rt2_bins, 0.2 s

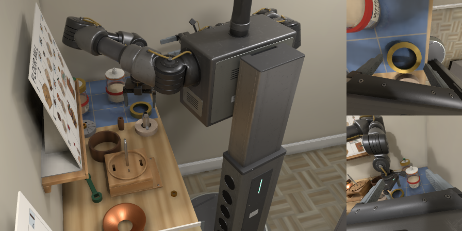R 443 45 247, 25 96 -12, 97 -25 0, 110. L 383 218 47, 0 0 -100, -57 -82 0, 110. Base. Camera -773 760 1013, 66 -41 -63, -52 -85 0

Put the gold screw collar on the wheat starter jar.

0 128 128 128 128 128 128 0 128 127 121 128 128 128 0 128 128 128
